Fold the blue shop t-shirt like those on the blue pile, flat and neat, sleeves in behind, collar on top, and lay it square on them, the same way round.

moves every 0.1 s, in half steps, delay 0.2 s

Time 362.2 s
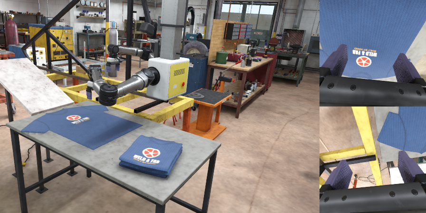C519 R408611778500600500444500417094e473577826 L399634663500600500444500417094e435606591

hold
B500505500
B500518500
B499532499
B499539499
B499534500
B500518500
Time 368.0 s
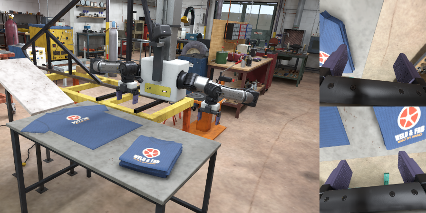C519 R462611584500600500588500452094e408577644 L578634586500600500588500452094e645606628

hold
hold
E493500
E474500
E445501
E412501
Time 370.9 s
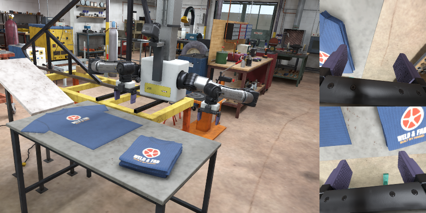C519 R458612587500600501590501456094e403578648 L577634586500600500588500452094e645606628

R450506533502488499500
R443506538504488499500
R438508541504486499500
R433510544504484499500e448506552
R428512548504484499500
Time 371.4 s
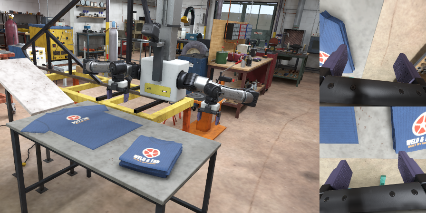C519 R445613596500600503594501465094e391581657 L577634586500600500588500452094e645606628

R428510548506482501500
R428512548506482501500
R430512547504484499500
R428514548504484499500
R428514548504482499500e462498566
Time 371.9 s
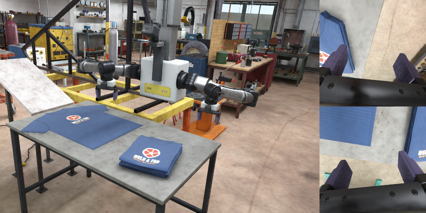C519 R426616608500600507598502481094e378584672 L577634586500600500588500452094e645606628

R428514548506482498500e468482567
R428512548504484499500
R428514548504484499500
R430516547506482501500
R430516547506482501500
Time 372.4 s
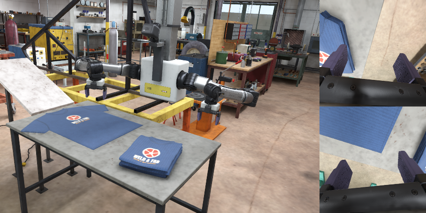C519 R407620621499599511600501496094e370584690 L577634586500600500588500452094e645606628

R430516547504484499500
R428516548504484499500
R428516548504482499500e487506559
R430516547506482501500
R429516545506484501497
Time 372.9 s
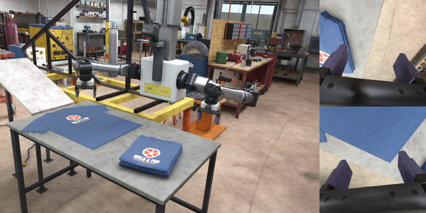C519 R389624634498599515599500512094e365588706 L577634586500600500588500452094e645606628

R429518545504484502500
R430518547504482502495
R428518548504482502500
R429520545504482502500
R429520545502482503500
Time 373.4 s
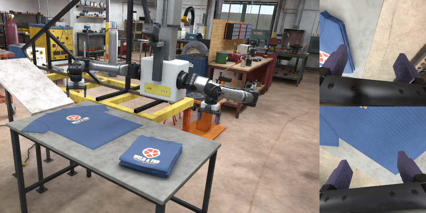C519 R370629646494598518596500528089e363591720 L577634586500600500588500452094e645606628

R430520547503480505496
R430522547505480504500e503500544
R429522545504482502500
R429522545502482503500
R430524547502482503496
